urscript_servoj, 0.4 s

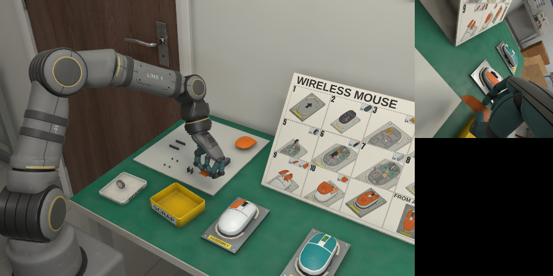R joints -25 33 -41 96 -7 66 81, 449 -120 71, -19 21 -96, -10 -98 -20, 7, tips 15 25 91, 15 52 91, 5 37 56. Torso joints 472. Base. Camera -257 -627 756, 68 48 -55, 56 -83 -2
servoj([-0.4291, 0.5684, -0.7165, 1.6731, -0.1199, 1.1511, 1.4104])
rq_move(232)
set_thumb([0.015, 0.025, 0.091])
set_index([0.015, 0.052, 0.091])
set_middle([0.005, 0.037, 0.056])
set_torso([0.472])
set_base([0.000, 0.000, 0.0000])

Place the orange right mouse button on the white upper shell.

servoj([-0.0641, 0.6714, -0.6767, 1.4977, -0.0512, 1.1669, 0.9913])
rq_move(244)
set_thumb([0.015, 0.027, 0.089])
set_index([0.015, 0.050, 0.090])
set_base([0.000, 0.000, -0.0001])
